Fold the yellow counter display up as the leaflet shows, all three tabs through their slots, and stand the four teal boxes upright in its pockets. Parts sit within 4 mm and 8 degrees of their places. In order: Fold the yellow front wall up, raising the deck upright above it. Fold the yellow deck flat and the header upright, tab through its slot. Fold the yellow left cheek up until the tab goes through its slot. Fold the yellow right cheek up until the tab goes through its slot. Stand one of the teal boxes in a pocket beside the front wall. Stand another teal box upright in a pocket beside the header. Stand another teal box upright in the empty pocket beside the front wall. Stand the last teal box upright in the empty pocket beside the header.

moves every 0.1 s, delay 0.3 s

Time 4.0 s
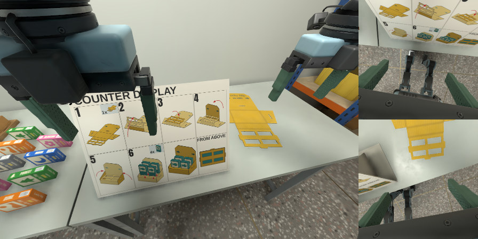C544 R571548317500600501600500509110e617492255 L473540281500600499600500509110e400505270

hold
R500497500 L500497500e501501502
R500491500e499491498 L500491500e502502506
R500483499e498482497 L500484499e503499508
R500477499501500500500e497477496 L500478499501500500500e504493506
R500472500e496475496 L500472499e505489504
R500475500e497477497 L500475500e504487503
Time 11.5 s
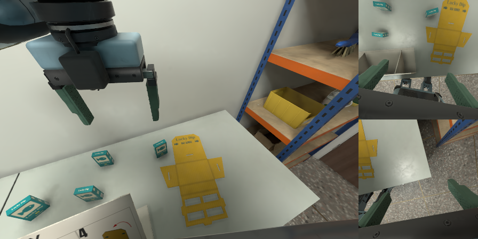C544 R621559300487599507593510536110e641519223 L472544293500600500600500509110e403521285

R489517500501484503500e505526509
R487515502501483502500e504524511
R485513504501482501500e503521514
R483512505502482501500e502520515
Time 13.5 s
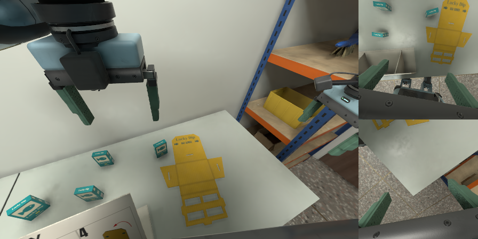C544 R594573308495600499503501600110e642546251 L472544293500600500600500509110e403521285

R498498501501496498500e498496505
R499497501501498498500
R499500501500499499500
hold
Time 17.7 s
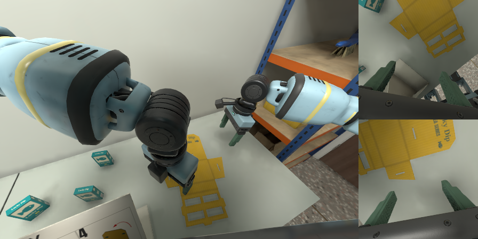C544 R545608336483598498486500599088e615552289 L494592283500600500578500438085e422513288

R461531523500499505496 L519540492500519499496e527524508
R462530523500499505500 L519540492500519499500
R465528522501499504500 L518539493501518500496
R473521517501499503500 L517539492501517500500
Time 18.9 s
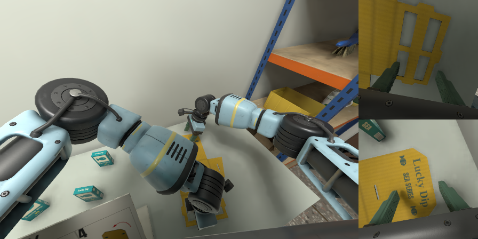C544 R510635356469595496482499598077e578569303 L514636275500600500519500402070e451542295

hold
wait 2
R500506499 L499507498
R500512497500501499500 L497514496
R500513497 L498513497
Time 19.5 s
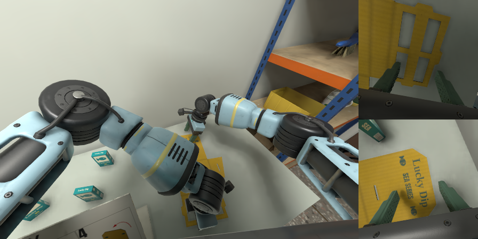C544 R509635356469595496482498598077e578569303 L514637275500600500518500402067e452543295

R500509499 L499507499e496511501
R500506500 L500503500e495513501
L500502500e494510501
Le497506500
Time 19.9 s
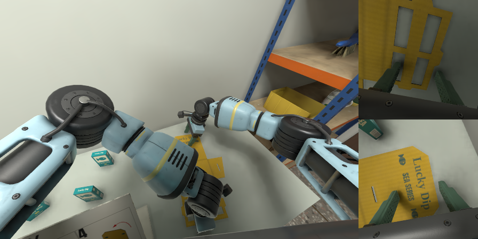C544 R510639356470595496483499598077e578571303 L514641274500600500518500402067e452545295

hold
R500503500501500500500
L500501501501500500485
hold
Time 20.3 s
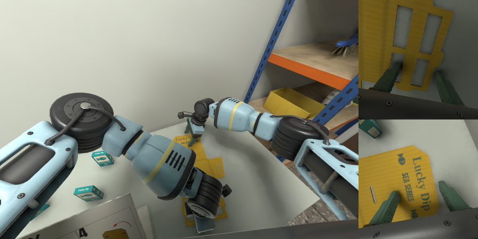C544 R510640356470595496483499598077e577571303 L514642274500600500518500402067e450550295

hold
hold
hold
L500501501500499500495
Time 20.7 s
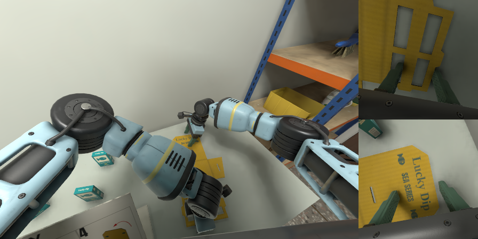C544 R509640356470595496482499598077e577571303 L514642274500600500518500402057e451550296

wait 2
Le503494500
Le509484499
Le514478497
Le517476495
L499501501
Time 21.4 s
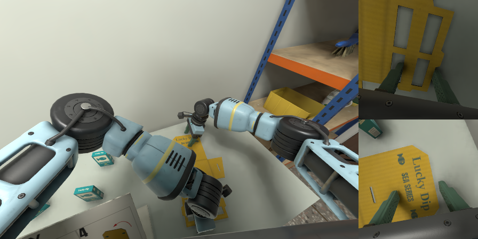C544 R510640356470595496482499598077e577571303 L514642274500600500518500402056e451549295

Le506493498
hold
hold
L499497501497500500500e493503502
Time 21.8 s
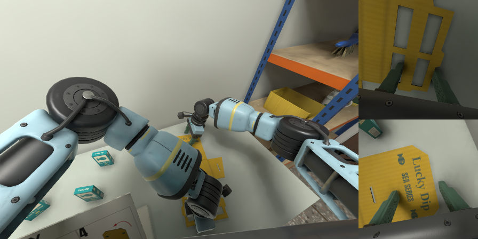C544 R509640356470595496483499598077e577571303 L514642274500600500518500402056e456541294

L499491501494500499500e484507504
L500485501490500498500e474512506
L500481502486499498500
L500478504484499497500
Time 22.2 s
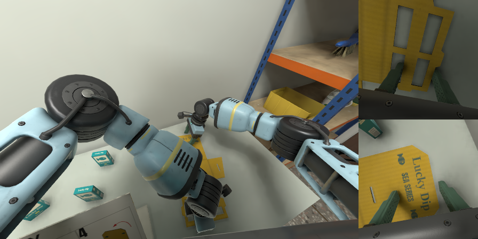C544 R509640356470595496483499598077e577571303 L514642274500600498518498402056e456540294

L499475505484499497500
L499475507484499497500
L499475508484499497500
L498475510484499497500
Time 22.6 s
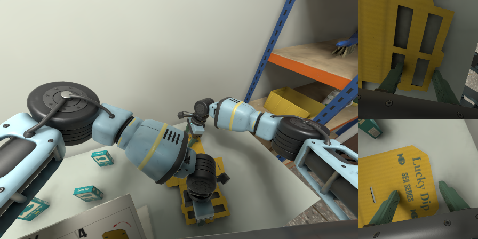C544 R510640356470595496482499598077e577571303 L514633274504598478517478404056e444544296

L498475512483499497500e489508499
L498477513483499497500
L498478513485499498500
L498482512487500498500
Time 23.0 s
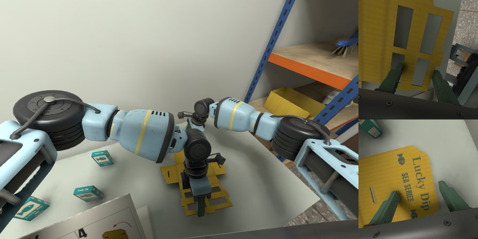C544 R509640356470595496482499598077e577571303 L513622277508589455516454413056e436549296

L499487509491500499500
L500498502498500500500
L501508495506500501500
L502515490511500502500
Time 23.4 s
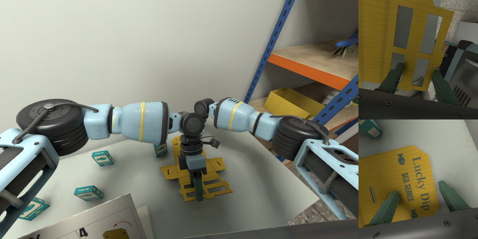C544 R509640356470595496483499598077e577571303 L512613283512575435513434426056e434554296

L502518489513500502500e501488501
L502520489514500503500
L502520490514500503500
L501518492512500502500
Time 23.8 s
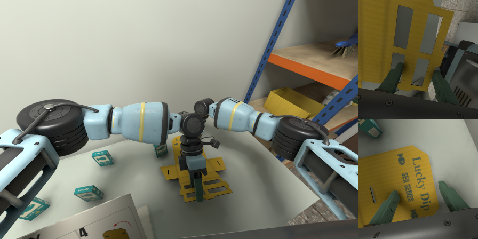C544 R509640356470595496483499598077e577571303 L512616282511579440514439422056e434553296

L501515494509500502511
L500509497505500501500
L500503499
L500500501500500500500
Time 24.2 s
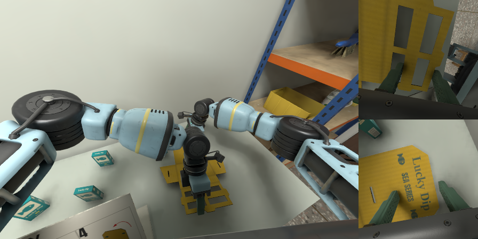C544 R509640356470595496483499598077e577571303 L513624277508590457516456411056e437548297

hold
L500500500
hold
hold
hold
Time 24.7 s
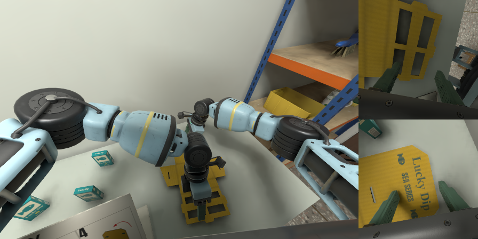C544 R509640356470595496483499598077e577571303 L513626276507592462517461409067e438547297

Le499505500
Le495517500
Le492528499
Le492532497
L501500501e493533495
Le495533494
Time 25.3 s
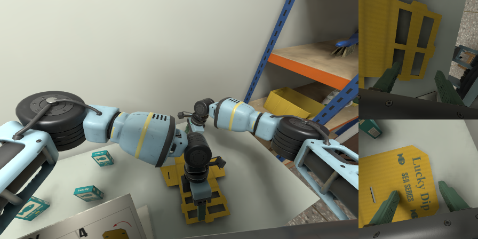C544 R509640356470595496483499598077e577571303 L513626276507592462517461410067e437550297

Le496533493
Le497531492
L501501499503500501500e500522493
L503502498507500501500e504511496
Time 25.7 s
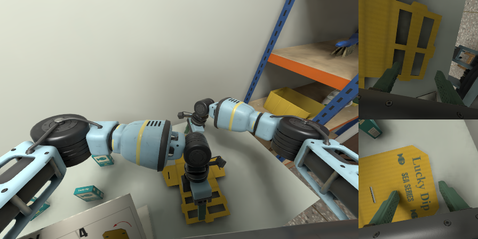C544 R509640356470595496483499598077e577571303 L513626276507592461517461410067e434564295

L505502496511500502500
L507504494514500502500
L508505493517500503500
L508505494518500503500
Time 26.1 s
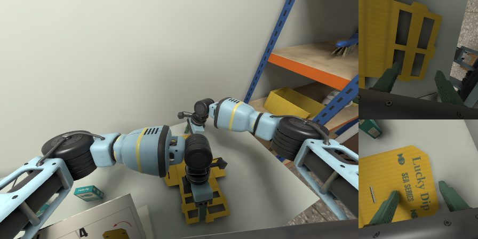C544 R510640356470595496483499598077e577571303 L514627276506594466517465408067e434574292

L508505496518500503500
L508506497517500503500
L508508499518500503500
L508509501518500503500
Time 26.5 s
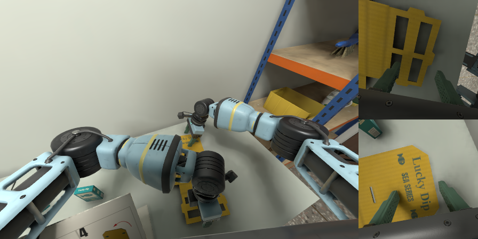C544 R509640356470595496483499598077e577571303 L517629273502599489518489402067e440571293

L507511504517500503500
L505513507516500503500
L502512509514500503500
L500510509510500502500
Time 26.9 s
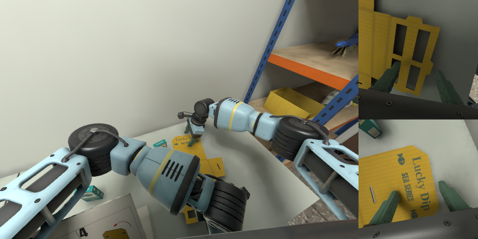C544 R509640356470595496483499598077e577571303 L520632273498599516518516403067e451568293

L498498509505500501500
L498484508502500500494
L498472508
L498466512500499501489e493478507
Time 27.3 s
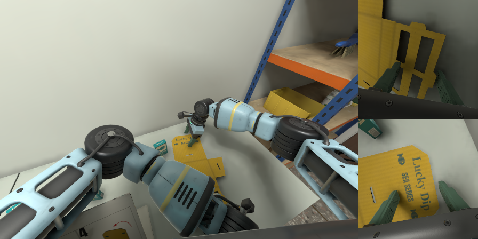C544 R509640356470595496483499598077e577571303 L521637276493593536517536408067e459568291

L497464515e492476507
L496464517500500500490e490477506
L496466518
L496469520500500500487
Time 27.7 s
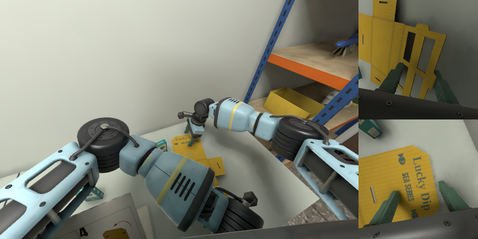C543 R509640356470595496483498598076e577571303 L521626279493593537517537409054e457562293

L496472522
L496473524500500500483
L496478522
L497484519
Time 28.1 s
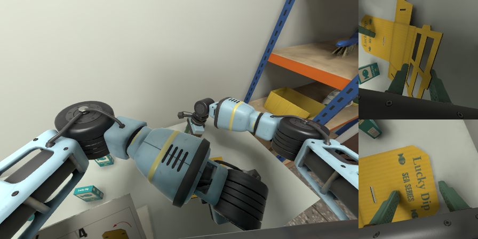C544 R510640356470595496483498598076e577571303 L519611287493593537517537409031e452553295

L498491512
hold
hold
L500500500500500501486
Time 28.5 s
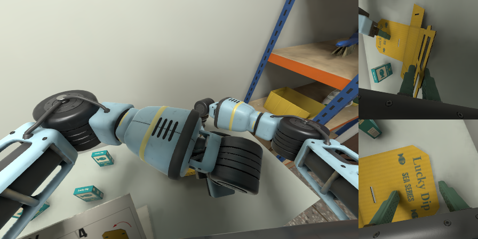C544 R509640356470595496483498598076e577571303 L518602296494593537517537409014e447547296

hold
L500500501500500500500
hold
hold
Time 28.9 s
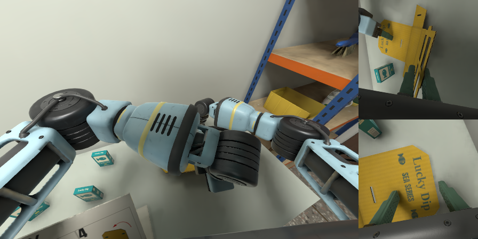C544 R509640356470595496483498598076e577571303 L517601297493593537517537409009e447547296

hold
Le499493500
L501501500e501480499
Le502472498
Le504467496
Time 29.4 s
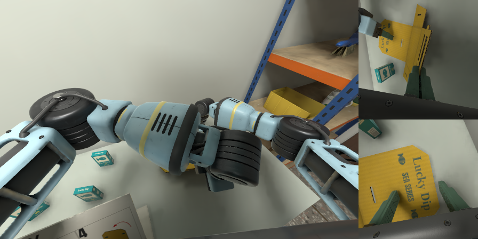C544 R509640356470595496483498598076e577571303 L517601297493593537517537409001e447547296

L500501500e505465494
Le505467493
Le506470492
Le508472491
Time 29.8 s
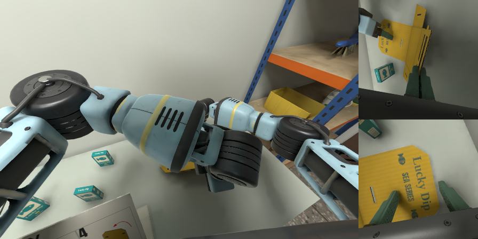C544 R510640356470595496483498598076e577571303 L517601297493593537517538409001e448536295

Le506479492
hold
hold
hold
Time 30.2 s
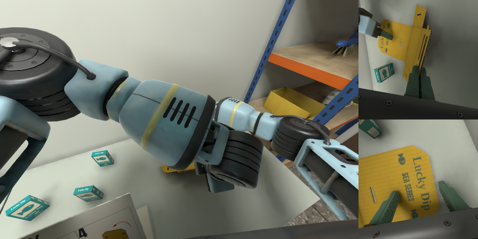C544 R509640356470595496483498598076e577571303 L517601297493593537517537409001e451522291

L499503503497500499500
L498505505493501498500
L498508506489501498500
L498511507487500497500
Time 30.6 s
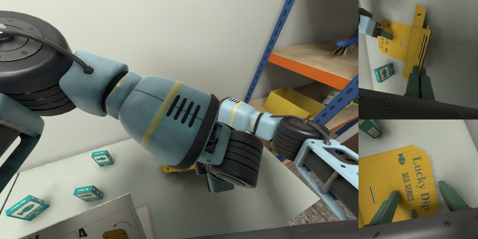C544 R509640356470595496483498598076e577571303 L518601297493593537517537409001e452520290

L498514508486500497500
L498515509486500497500
L498516510486500497500
L498517511485500497500
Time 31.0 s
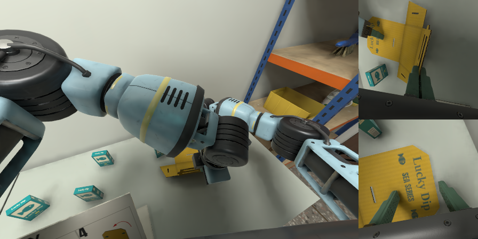C544 R509640356470595496483498598076e577571303 L517603298496598521517522404001e447525293

L497517513486500497500
L497517513487500498500
L498515511490499498500
L499511507493499499500e501511500
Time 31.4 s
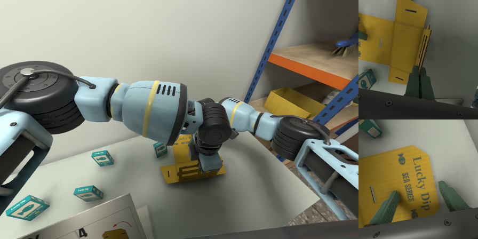C544 R510640356470595496483498598076e577571303 L517609301500600498517498402001e442536296

L500506501494500499500e501506500
L501503494494500499500
L502504490492500499500
L502505490491500499500
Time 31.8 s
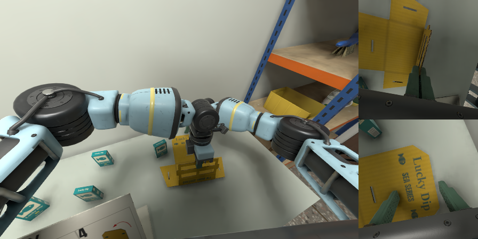C544 R510640356470595496483499598077e577571303 L516615305503598481517481403001e442545296

L502509489491500498500
L502511491492500499500
L501512494492500499500
L501511496494500499500
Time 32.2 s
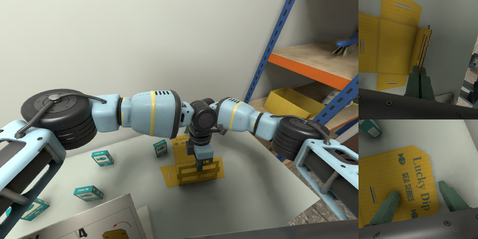C544 R510640356470595496483499598077e577571303 L516617302505596471517471406001e442548296

L500502498499500500500
L500491500504500501500
L500484502507500501500
L499482504507500501500e500479501
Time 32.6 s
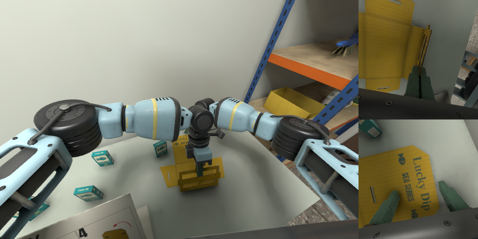C544 R510640356470595496483499598077e577571303 L517621300507592461516461410001e442554296

L499484505507500501500
L499489505505500501520
L500495503503500501500
L500498501501500500500
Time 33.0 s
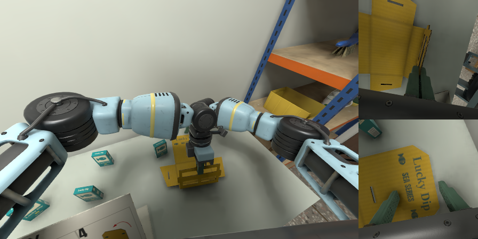C544 R510640356470595496483499598077e577571303 L517615300506595470517469406001e441548296

L500500500
L500498501
L499488504
L499477507
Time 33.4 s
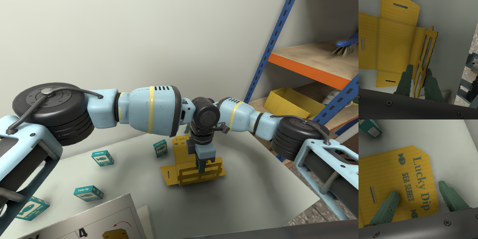C544 R509640356470595496483499598077e577571303 L516612301504597475517474405021e441544296

L499472507501500500503
L499474504502500501505
L500484496505500501500
L503493487508500501507e501483498
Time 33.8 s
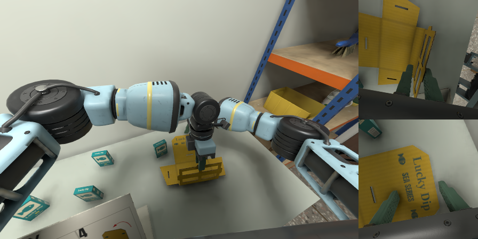C544 R509640356470595496483499598077e577571303 L516607303505597475517474405021e441542296

L504500479512500502500
L505502474515500503512
L505503473516500503500
L504503474515500503516
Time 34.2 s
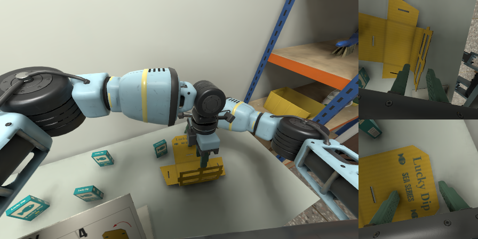C544 R510640356470595496483499598077e577571303 L516600301504598482517482403033e440535296

L503503478513500502500
L503502484510500501500e515485494
L502501491505500501500
hold
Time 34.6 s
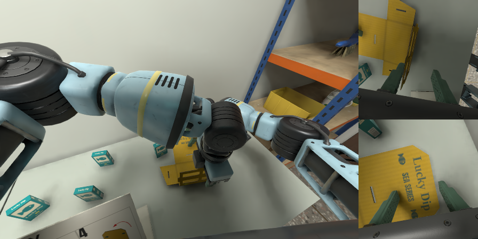C544 R509640356470595496483499598077e577571303 L518601290499600505518505402059e445527294

hold
hold
L501509495503500500500
L502519492506500501500
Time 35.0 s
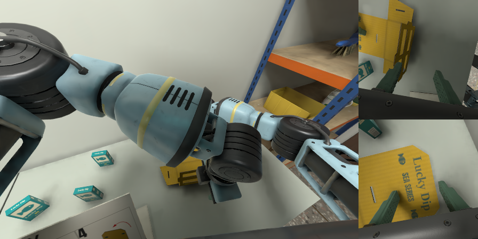C544 R509640356470595496483499598077e577571303 L519601285497599514518514403062e449522292

L501530496509500502500
L500536504511500502500e516524503
L499533508509500501500e508534506
L499525511507500501500e503529505
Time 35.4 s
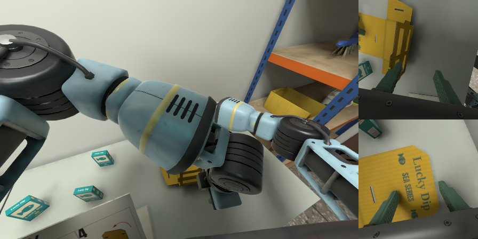C544 R510640356470595496483499598077e577571303 L520605284497598518517519403062e452523291

L497515518e496517504
L496508524502500500500
L495506526
L496508524498500500500
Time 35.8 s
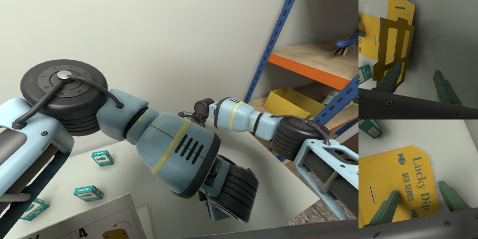C544 R510640356470595496483499598077e577571303 L519619286494595531517532407062e457535293

L496515521496500500500
L497522517495500499500
L498527514493500498500
L498527511492500498500
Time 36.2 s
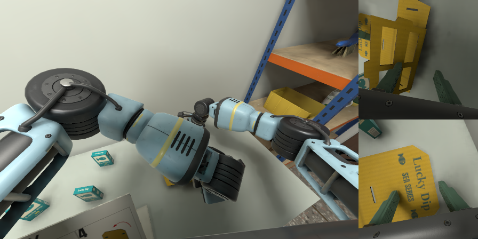C544 R510640356470595496483499598077e577571303 L517622296494595532517532407062e453538294

R500501500498500500500 L499524504491500498500
R500499501496500499500 L501517497492500499500e498512500
R500495501494500499500 L501512495494500499500
R500491501494500499500 L501508496
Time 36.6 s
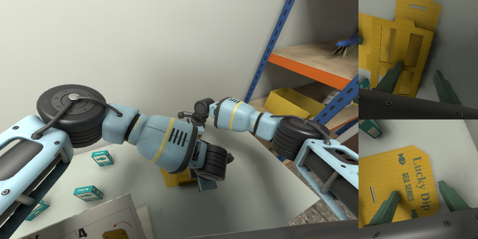C544 R510640356470595496483499598077e577571303 L516632303496597523517523404062e449546296

R500494500495500499500 L500505497
R500496500496500500500 L500505498499500500500
hold
R500499501
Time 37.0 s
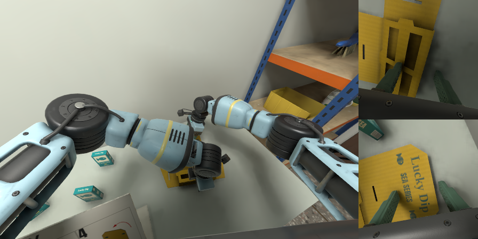C544 R510638356471595488483507598077e573570304 L517637302498599515518515403062e449550296

hold
hold
R501502496 L500504497
R501504493 L501504496
R502504493
